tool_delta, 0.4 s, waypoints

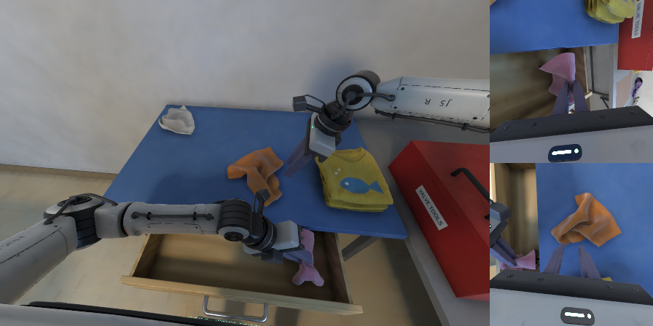R 132 416 349, -30 95 8, 27 0 96, 35. L 154 526 135, 67 74 -7, 74 -67 -7, 11. Base. Head 6 49. Camera 1318, 0 75 66, 100 0 0

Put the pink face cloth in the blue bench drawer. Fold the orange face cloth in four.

R500500500 L500501500500500500496 B500500500 E499500
